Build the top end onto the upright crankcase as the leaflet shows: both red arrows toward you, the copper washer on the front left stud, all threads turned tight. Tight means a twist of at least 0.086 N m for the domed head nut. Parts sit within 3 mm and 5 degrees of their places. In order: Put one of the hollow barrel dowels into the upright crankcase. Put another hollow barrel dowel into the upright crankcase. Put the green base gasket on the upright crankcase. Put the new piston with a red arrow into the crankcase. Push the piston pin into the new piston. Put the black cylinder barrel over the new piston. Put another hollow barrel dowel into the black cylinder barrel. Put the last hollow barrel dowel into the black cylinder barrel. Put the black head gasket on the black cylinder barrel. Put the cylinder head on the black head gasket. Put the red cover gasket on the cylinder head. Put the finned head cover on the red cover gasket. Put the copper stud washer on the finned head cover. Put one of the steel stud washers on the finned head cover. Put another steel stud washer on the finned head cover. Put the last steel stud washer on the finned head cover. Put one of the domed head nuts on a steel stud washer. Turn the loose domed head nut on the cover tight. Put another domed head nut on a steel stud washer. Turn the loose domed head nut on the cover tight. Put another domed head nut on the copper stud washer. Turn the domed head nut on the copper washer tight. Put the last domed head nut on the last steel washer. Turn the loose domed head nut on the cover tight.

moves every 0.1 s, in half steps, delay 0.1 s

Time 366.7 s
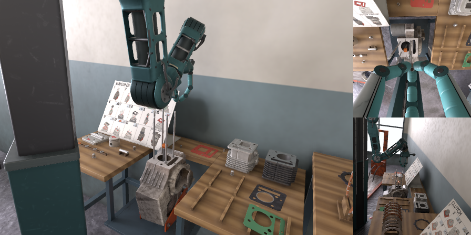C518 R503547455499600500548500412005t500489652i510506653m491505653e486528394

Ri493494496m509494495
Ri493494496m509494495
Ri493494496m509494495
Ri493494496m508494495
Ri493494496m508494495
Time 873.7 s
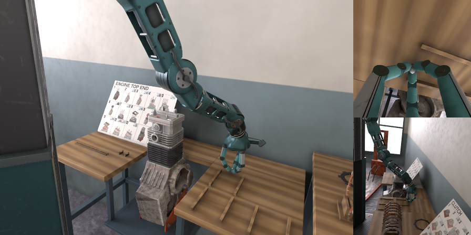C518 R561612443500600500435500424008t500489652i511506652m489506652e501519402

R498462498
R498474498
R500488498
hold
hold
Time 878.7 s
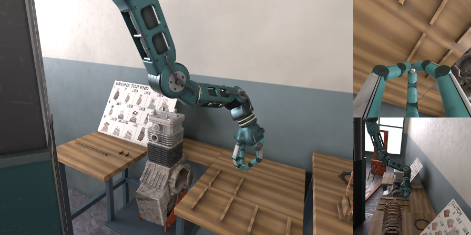C518 R564598427497600501411497545008t500489652i511506652m489506652e496522400

R513472554502432500500i491494495m510493493
R511470556500434498500i491494495m510493494
R509466560500434496500i492494495m509493494
R505460562502436496500i492494495m509493494
R502446566502442498500i492494495m509493494
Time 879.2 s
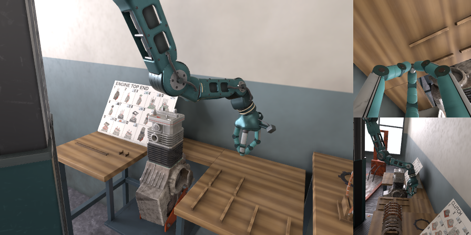C518 R567591441498600500401498486007t500489652i511506652m490506651e497521402

R500432570502454498500i492494495m509493494
R500414574500466498500i492494495m509493494
R498402578500476500500i492494495m509493494
R496396580500482500500i492494495m509493494
R492396580500484500500i492494495m509493494
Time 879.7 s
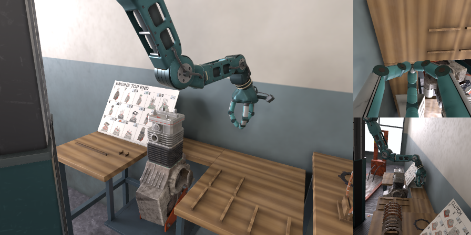C518 R567570460500600500412500453007t500489652i511506652m489506651e500518409

R490400576500486500500i492494495m509493495
R488412566500488502500t500508496i492494495m509493495
R489434548500490502500i492494495m509493495
R493458530i492494495m510493494
R496480514i492494495m510493494
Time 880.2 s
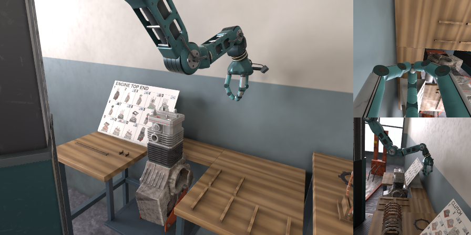C518 R564548477500600500417500444007t500489652i511506652m489506652e505509421

R500494504i492494495m510493494
Ri492494495m510493494
Ri492494495m510493494
Ri492494495m509493494 B500500500
Ri492494495m509493494 B494500500
Ri492494495m509493494 B484500500
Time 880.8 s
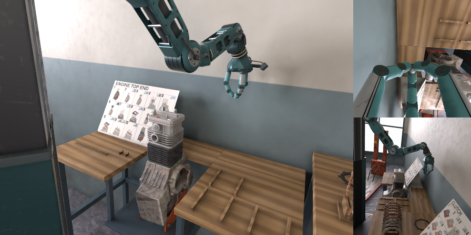C518 R564546478500600500417500444007t500489652i511506652m489506651e506508423

Ri492494495m509493494 B471500497
Ri492494495m509493495 B460501490
Ri492494495m509493495 B450501489
Ri492494495m509493495 B442502490
Ri492494495m509493494 B436502491
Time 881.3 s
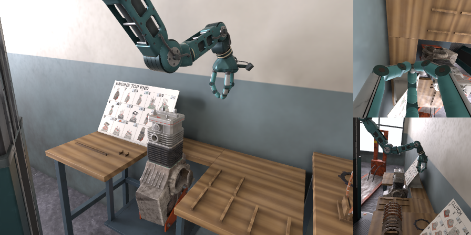C518 R545547471499600500418499442007t500489652i511506652m489506652e491508416

Ri492494495m509493494 B433502492
Ri492494495m509493494 B432502495
Ri492494495m509493495 B433502496
Ri492493495m509493495 B436502497
Ri492493495m509493495 B442502499
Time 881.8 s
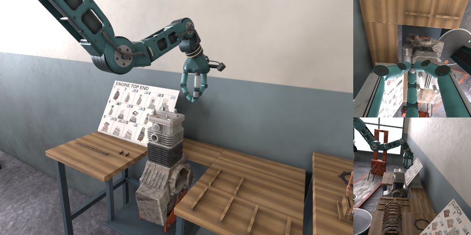C518 R516546453500600500417500443007t500489652i511506652m489506652e461508399

Ri492494495m509493494 B449502500
Ri492494495m509493494 B459502501
Ri492494495m509493494 B470502502
Ri492493495m509493495 B482502503
Ri492493495m509493495
